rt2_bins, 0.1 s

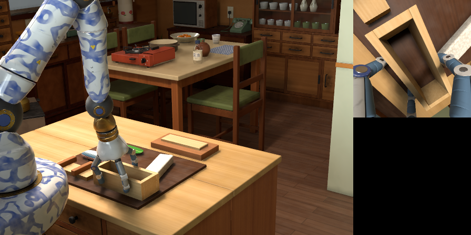R 412 -48 47, 25 -1 -97, 42 -90 12, 102, tips 0 -59 147, 56 31 146, -49 25 146. Base. Camera -630 -933 696, 79 52 -33, 54 -84 -3

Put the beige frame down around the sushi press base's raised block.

0 128 128 128 128 128 128 102 128 128 128 128 128 128 128 128 128 128 128 128
